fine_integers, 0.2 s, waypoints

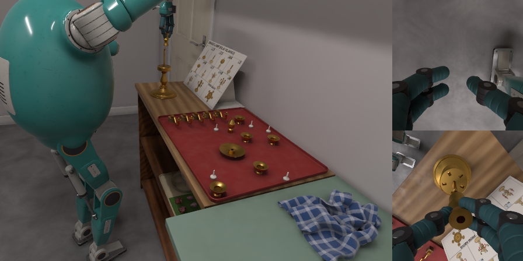R 477 13 1132, 6 6 -100, 91 42 8, 6, tips 0 -12 145, 12 9 147, -12 12 146. L 129 329 426, 1 0 -100, 0 -100 0, 20, tips 0 19 146, 12 -18 147, -12 -18 147. Base. Camera -337 -1010 1314, 64 60 -48, 71 -70 8
47663,1294,113227,16856,26288,1229,589,0,-1230,14511,1152,949,14680,-1151,1189,14621,12898,32940,42648,-31381,-23,-176,1993,0,1935,14555,1152,-1768,14679,-1151,-1768,14679,0,0,0

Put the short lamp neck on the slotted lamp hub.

47305,1811,112373,16878,26319,1300,0,0,-34,14021,1152,-13,14287,-1152,323,14274,12896,32955,42612,-31382,-23,-176,2030,0,1931,14516,1152,-1791,14680,-1151,-1792,14680,-15,9,-1
